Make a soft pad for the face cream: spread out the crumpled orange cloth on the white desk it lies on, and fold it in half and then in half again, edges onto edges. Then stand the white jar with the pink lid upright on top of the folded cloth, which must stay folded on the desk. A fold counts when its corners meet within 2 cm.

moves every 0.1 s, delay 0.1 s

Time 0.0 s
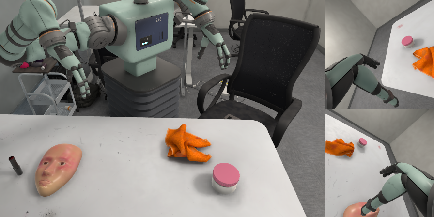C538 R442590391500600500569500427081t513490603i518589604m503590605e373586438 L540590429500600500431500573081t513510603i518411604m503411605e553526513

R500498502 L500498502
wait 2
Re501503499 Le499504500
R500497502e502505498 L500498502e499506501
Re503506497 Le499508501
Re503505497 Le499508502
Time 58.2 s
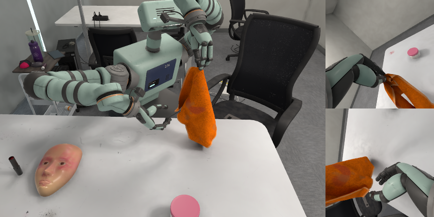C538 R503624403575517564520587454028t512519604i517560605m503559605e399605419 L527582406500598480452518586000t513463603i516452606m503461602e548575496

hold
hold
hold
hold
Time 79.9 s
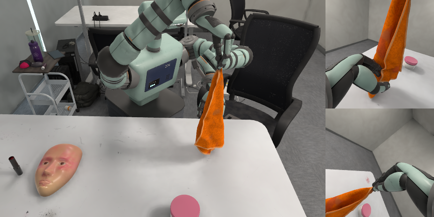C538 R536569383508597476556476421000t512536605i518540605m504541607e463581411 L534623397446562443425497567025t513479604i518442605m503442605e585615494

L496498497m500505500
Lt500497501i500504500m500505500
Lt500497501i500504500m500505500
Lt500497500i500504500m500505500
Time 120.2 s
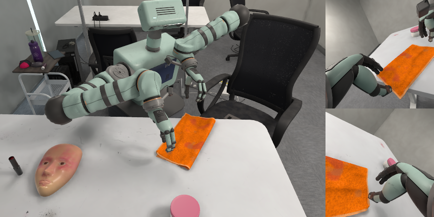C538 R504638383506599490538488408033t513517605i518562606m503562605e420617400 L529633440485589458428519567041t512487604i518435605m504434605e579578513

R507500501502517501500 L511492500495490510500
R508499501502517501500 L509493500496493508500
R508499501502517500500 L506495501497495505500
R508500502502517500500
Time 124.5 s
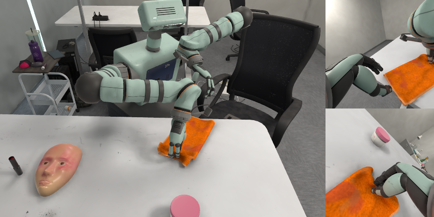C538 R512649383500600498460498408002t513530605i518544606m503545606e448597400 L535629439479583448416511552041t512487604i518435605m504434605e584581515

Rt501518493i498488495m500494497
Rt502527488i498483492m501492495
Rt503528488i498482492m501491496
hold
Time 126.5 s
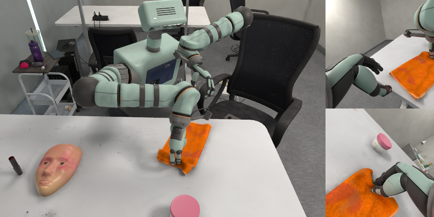C538 R512648373499600499468499405000t514530605i519542606m505543605e445599399 L535629439479583448416511552041t512487604i518435605m504434605e584580515

R499496485500495500500
R501490494499497500500
R503484504499498499500
R505481514
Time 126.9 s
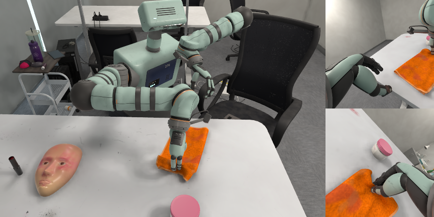C538 R512645368499600499474499403000t514530605i519542606m505543605e443602399 L534629439479583448416511552041t512487604i518435605m504434605e584581515

R506480522
R508481526
R508483526
R506488521
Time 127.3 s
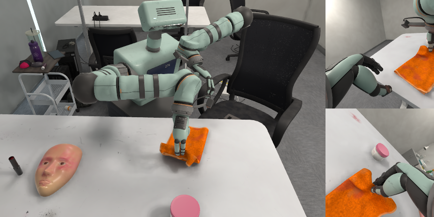C538 R515637377500600498475498403000t514530605i519542606m505543605e445596401 L535629439479583448416511552041t512487604i518435605m504434605e584580515

R504492515
R502495509
hold
hold
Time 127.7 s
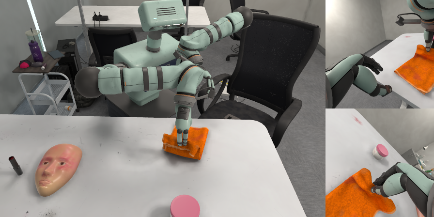C538 R516635382500600498475499403000t514530605i519542606m505543605e447593402 L535629439478583448416511552041t512487604i518435605m504434605e584581515

R500499501
hold
hold
hold
R502497507
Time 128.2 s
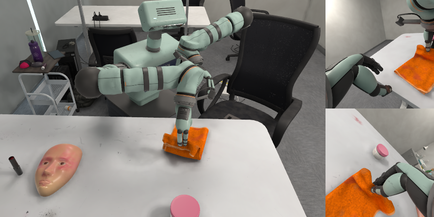C538 R516635382500600499475499403000t514530605i519542606m505543605e447593402 L535629439479583448416511552041t512487604i518435605m504434605e584581515

R504496514
R507496523
R509497529e514484509
R510502530e515480512
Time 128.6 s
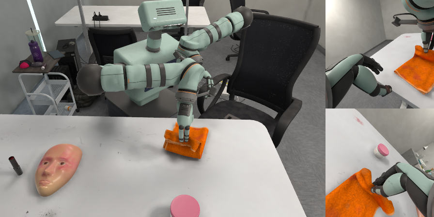C538 R518634387500600499475499403000t514530605i519542606m505543605e449590403 L534629439479583448416511552041t512487604i518435605m504434605e584581515

R509506528e515482512
R506507521e513488509
R503506513e509494505
R501503506
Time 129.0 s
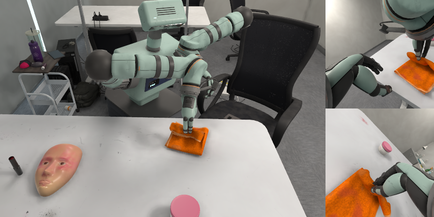C538 R522637398500600498475498403000t514530605i519542606m505543605e455582409 L535629439478583448416511552041t512487604i518435605m504434605e584580515

hold
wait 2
R500498502
hold
hold
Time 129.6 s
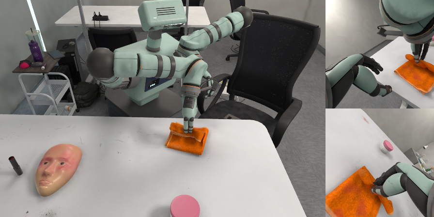C538 R522638400500600499475499403000t514530605i519542606m505543605e456582409 L535629439478583448416511552041t512487604i518435605m504434605e584580515

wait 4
R501498505
R502499508e507495505
R504503511e509492508
R504508513e511492508
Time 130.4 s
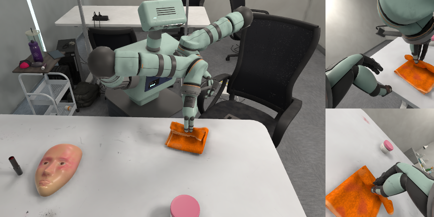C538 R523638401500600499475499403000t514530605i519542606m505543605e457580410 L535629439479583448416511552041t512487604i518435605m504434605e584580515

R503511511e511494507
R502512509
R501511507
R500507504
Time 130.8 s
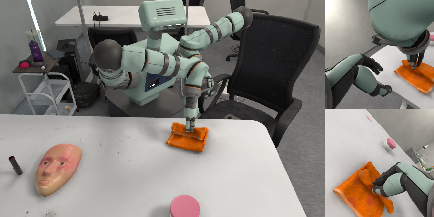C538 R524643406500600498475499403000t514530605i519542606m505543605e461577413 L535629439478583448416511552041t512487604i518435605m504434605e584581515

R500503502
hold
hold
hold
R500498502t502527488 L501499503t500503500i500497500m500497500
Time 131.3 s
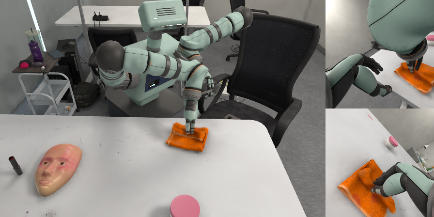C538 R525646407500600499475499403000t514530605i519542606m505543605e462578413 L535629439478583448416511552041t512487604i518435605m504434605e584581515

R500498503t501519492i498492496m499497497 L501500505t500508500i500491500m500492500
R500498503t500501498i499508501m499510500 L501500506t500514500i500486500m500487500
R500498503t499488499i500517500m499514500 L501500506i500488500m500488500
R501498504t499484500i500518500m499517500 L501500506
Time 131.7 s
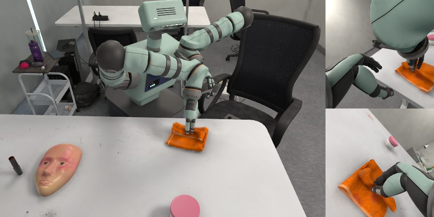C538 R525646407500600499475499403002t513532604i517546606m505547605e462578413 L535629441478583448416511552059t512496604i518424605m504425605e584581516

Ri500515499m499513500 L501500506i500497500
R500499503t500493500i500507499m499507500 L501500506
R500499504 L501500506
R500498504 L501500506
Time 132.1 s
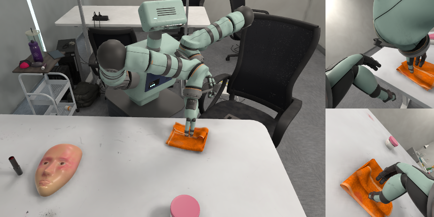C538 R525646408500600499475499403032t512517605i518562605m504562605e463577414 L536630442478583448416511552069t512501604i518419605m504420605e585581518

R500498503 L501500506
R500498503
R500497503
R500493502
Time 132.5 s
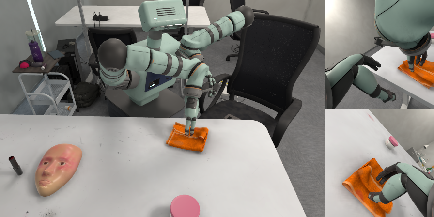C538 R526646409500600499475499403033t513517604i518562605m503562605e464577414 L536631444478583448416511552070t512502604i518419605m504419605e586581519

R499488500500499500500
R497484497500497499500
R496483494501494497500t500497500i500503500m500503500
R494487490501489494500t500494500i500506500m500506500
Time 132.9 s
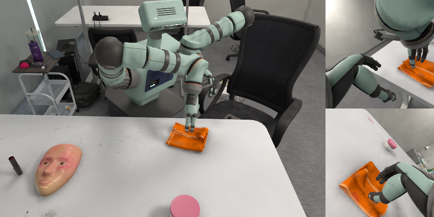C538 R525641408501600499478499402033t513517604i518562605m503562605e461576415 L536631444478583448416511552070t512502604i518419605m504419605e586581519

R492493486502485492500
R491495485502484491500
R491495485502484491500
R492495485502483492500
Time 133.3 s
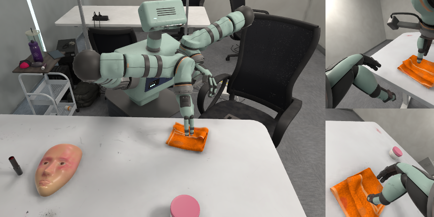C538 R523638403511599503497503400043t513512604i518567605m503568605e446583408 L536631444478583448416511552070t512502604i518419605m504419605e586581519

R493495486502483492500
R493496486502484491500
R493496486502484491500 L500499501
R494497489502484491500 L498499497500499500500
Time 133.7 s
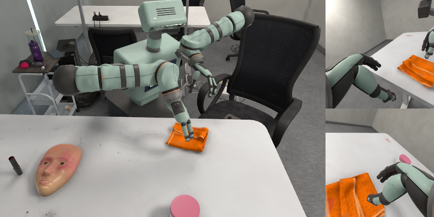C538 R520636395524596512526506404044t513511604i518568605m503568605e430593405 L536631444478583448416511553070t512502604i518419605m504419605e586581519

R495498492502484491500 L497500492
R497500496502483491500 L494502485499498501500
R500502500502483491500 L493502480499498502500
R501503502502484491500 L493502479499498501500
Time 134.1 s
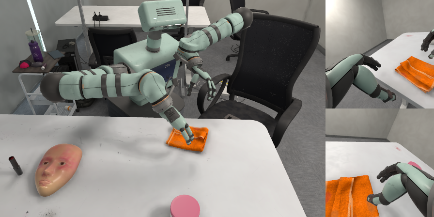C538 R518636392532592522550503413044t513511604i518568605m503568605e418600406 L534631439479582447414510550070t512502604i518419605m504419605e584581515

R501503502502484492500 L493502479498497501500
R501503502502483492500 L492502479498497501500
R500503502502483491500 L492503479499498501500
R500503502502483491500 L492503479499498502500
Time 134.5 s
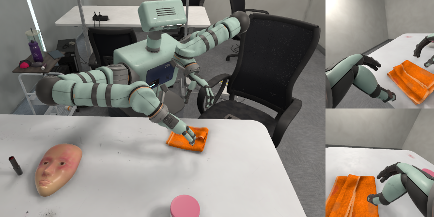C538 R519638393537587534570498429044t513511604i518568605m503568605e413603408 L531633428480581445412510547070t512502604i518419605m504419605e578583506

R501503501502484491500 L492502479499498502500
R502502501501487493500 L493502479498498501500
R501501502500491495500 L493502480498497501500
R500499502500495497500 L492502480
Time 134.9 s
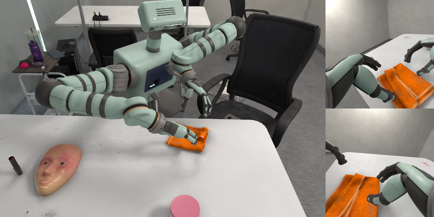C538 R519640393538581544583491445044t513511604i518568605m503568605e412606407 L528635418480580444411508544070t512502604i518419605m504419605e573586499

R500498502 L492502480499498501500
L494501484499498501500
L496500489499499501500
L498499496
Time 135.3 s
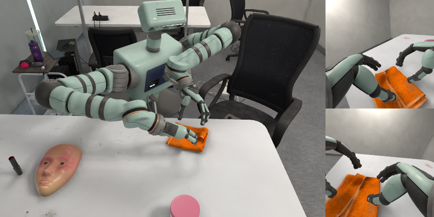C538 R519640393538580545584489447044t513511604i518568605m503568605e412606407 L525636409481579442409507541070t512502604i518419605m504419605e567589493

hold
L500498502
hold
Rt500504500i500497500m500498500 L500499502
R500500502500496500500t500506500i500495500m500495500 L502502506
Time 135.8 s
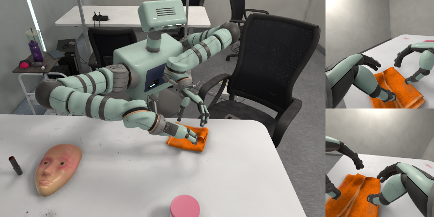C538 R519640393538580545584489447044t513511604i518568605m503568605e412606407 L524636408480579442409507541070t512502604i518419605m504419605e566589492

R501502503500491499500 L504504511
R502504503499487499500i500496500m500495500 L505507516
R501506503499485499500t500505499i500497500m500499500 L506510519
R501507503499487499500t500501500i500499500m500499500 L505514515
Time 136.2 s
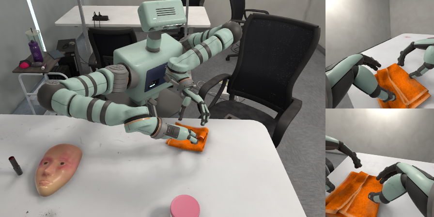C538 R520642394533580549590489458034t513516604i518563605m503563605e415607406 L526639412480579442409507541070t512502604i518419605m504419605e569589493

R501509503500491499500t500505499i500497500m500498500 L502518510
R500510502t501512498i500492499m500495499 L501517506
R500509502t500498500i500500501m500499500 L500515503
R500507502i500502500m500501500e503499499 L499511502e496502496
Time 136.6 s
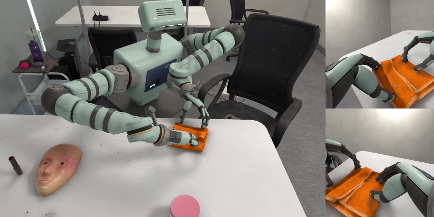C538 R520647394527580554595487471022t513524603i518557605m503560605e417610403 L527647417480579442409507541070t512502604i518419605m504419605e571591493

R500505502 L500506502499500499500e494497498
R499502501i500502500
R499500499t500498501 L500501501t498500500
R499500497m500501501 Lm499500501
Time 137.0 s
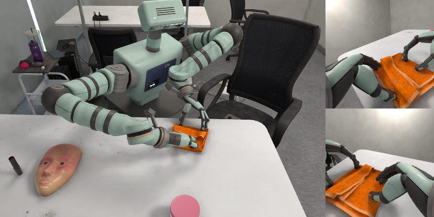C538 R519649394527580553595487471030t513519604i518561605m503561605e418609403 L527649417481578441409508541070t515501604i518419605m504419605e570591493

R499500497 Lt496501500
R499500497t498497501
R499500497m500502501 Lt495501500
Lm498500500
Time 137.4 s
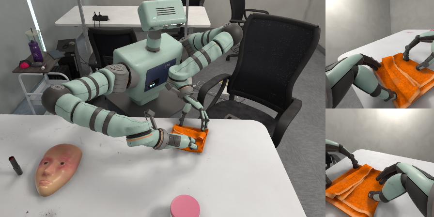C538 R519649393527580554595487471030t514518605i518561605m504561605e418609403 L527649417481579441409508541070t515502605i518419605m504419605e570591493

Rt497497500m499502501 Lt494501500
Rt496496500
hold
Rm499503501 Lt494501499
R499500500t495496499 L500495501t493502499
L500488501
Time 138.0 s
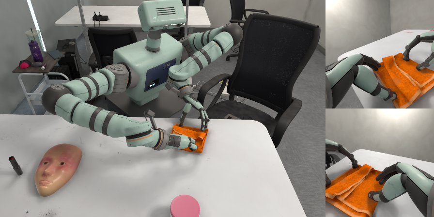C538 R519649393527580554595487471031t514518605i518561605m504561605e418609403 L527649417481579441409508541070t514501605i518419605m503419605e570591493

R499501500t495495499 L500480500
Rt496495500m499503500 L499476497500500500500t502500500m501500500
R500501500 L495480486t504499500
L491488474
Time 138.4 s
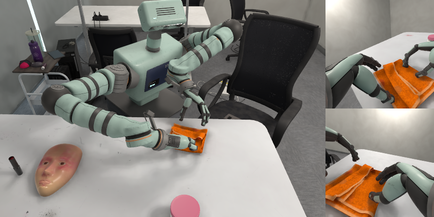C538 R519649392527580553595487471031t513518604i518561605m503561605e418609403 L527642416481579442409508541071t508503604i518419605m502419605e569587495

Rt496495501m499503501 L488496468t503499500
Rm500503501 L489501468
L492508475t501500500
L495515485
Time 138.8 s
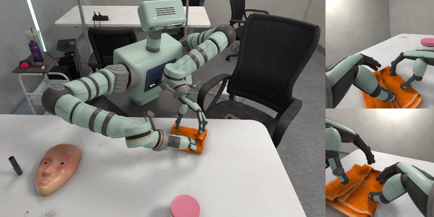C538 R519649392527580554595487471031t513518604i518561605m503562605e418609403 L522641402481579442409508541070t513502604i518419605m503419605e561591488

L498516493
L500513498
L499509501
Rt495495500 L500505502
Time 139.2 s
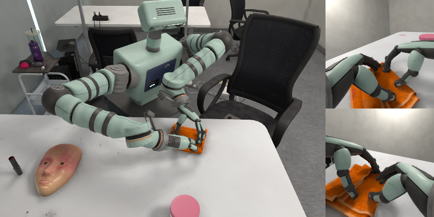C538 R519649392527580553595487471032t513517604i518561605m503562605e418609403 L521647398481579442409508541070t513502604i518419605m503419605e559596484

L501502504
Rm500503501 L502499507
Rt495494500 L504498511
L504498513
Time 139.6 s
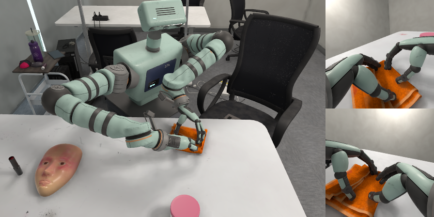C538 R519649392527580554595487471032t513517604i518561605m503562605e418609403 L522648400481579441409508541070t513502604i518419605m504419605e559596485

L504497513
Rt494494500 L504494513
L505493514
R499502502m499502501 L505493515
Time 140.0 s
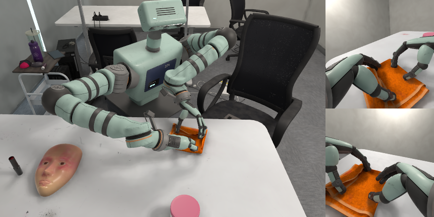C538 R519649392527580554595487471033t513517604i518561605m504563605e418609403 L523647406481579441409508541070t513502604i518419605m504419605e563593487

L505496517
Rt494494501m499501501 L505500518
L505502516
L505503514
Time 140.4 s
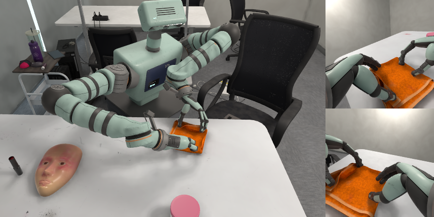C538 R519649392527580553595487471032t513517605i518561605m503563606e418609403 L526647413481579441409508541070t513502604i518419605m504419605e566590491

L504504511
Rt494493500m500500501 L503504508
Rm501500500 L501501505
L500497503
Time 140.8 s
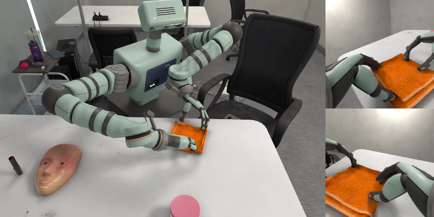C538 R519649392527580553595487471032t513518605i518561605m503563606e418609403 L527649417481579441409508541070t513502604i518419605m504419605e569589493

L501485503e503497504
Rt494493499 L501475503
R500502502m499500500 L501473503
Rt494493499 L500477503
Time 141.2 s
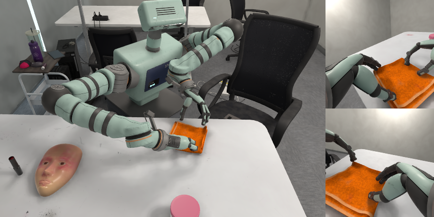C538 R519649392527580554595487471032t513517605i518561605m504562606e418609403 L527643418481579441409508541070t513502604i518419605m504419605e570587495

L500487502
Rm499500500
hold
hold
hold
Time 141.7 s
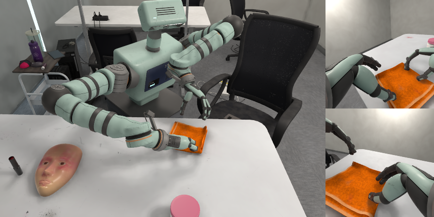C538 R519649392527580553595487471033t512516604i518561605m503562605e418609403 L527637418481579441409508541070t513502604i518419605m504419605e570584497

hold
hold
Rt494495501 L500499500
Rm500500499
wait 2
Rm501500500
R500501502 L500499501501500501500
R500495502m500500501 L502502500503500504500
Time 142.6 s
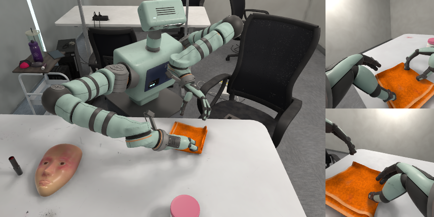C538 R519649392527580554595487471032t513517605i518561605m503562604e418609403 L527637418481579441409508541070t513502604i518419605m504419605e570584497

R499487501 L503507499505500507500
R499479499499501500500t497497499 L504511499506500508500
R500474494498504502500t503500499i500503500m500502500 L505513500505500507500
R499475485496508505500t505496500i500508500m500508500 L505513501
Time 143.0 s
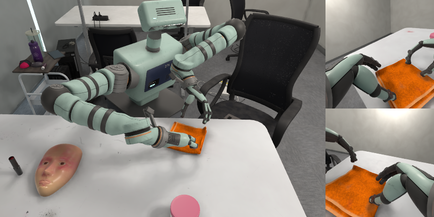C538 R519644391527580553595487470037t507512605i518561605m503562605e418608404 L528641417474581447409497541070t513502604i518419605m504419605e573588497

R498478477494512507500t505491500i500514500m500514500 L506512501501500501500
R497481472493514509500t503486500i500517500m500517500 L504509501
R497481470493515509500t501484500i500518500m500518500 L503506501
R498481471493515509500t501485499i500515499m500516500 L502503501
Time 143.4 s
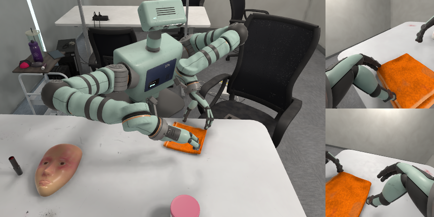C538 R518635381526587542590494456057t512505605i518574606m503574605e419605404 L530646417471581449409493541070t513502604i518419605m504419605e576592496

R499481471493515509500t500490498
R498484470493515509500 L500494502
R498488469493515509500 L499487502
R498494467492515509500 L496483502499500497500
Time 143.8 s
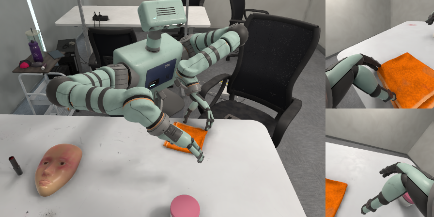C538 R517628366522593528578500437081t513491603i518589604m503589606e425601403 L531647417471581449409493541070t513502604i518419605m504419605e576592496

R498500465492514509500 L493483503498499494500
R498503463493514509500e525494496 L488490505496500489500
R498503463493515509500 L485499506495500484500
R498503464492515509500 L486503505495500484500
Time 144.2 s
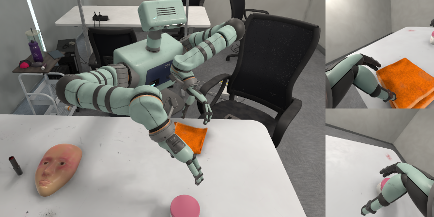C538 R516628350514598515562503422081t512490603i518589604m503590606e434598402 L528641418479582447409503541070t513502604i518419605m504419605e570586496

R498504465492514509500 L488505505496500488500
R499503470493512508500 L492509505497500493500
R500502477495510507500 L496512505
R500501488497506504500 L499509504
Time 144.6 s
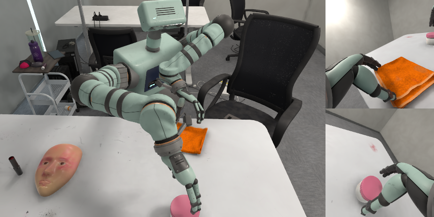C538 R514629334503600503544501410081t512490603i518589604m503590606e445597400 L523644419494581442411522540070t513502604i518419605m504419605e559582493

L500506503
L499503502
L499498502
L500490501t499501500
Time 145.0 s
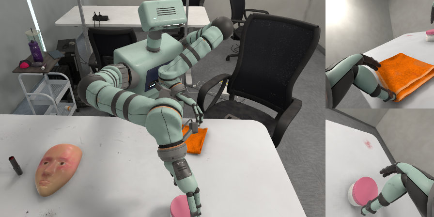C538 R514630330500600501539500408081t512490603i518589604m503590606e449598400 L523648420494581441411523540069t514501604i518419605m504419605e558584491

L501482502500500501500
L504477507502501504500
L506476511504503507500
L508480513504505509500
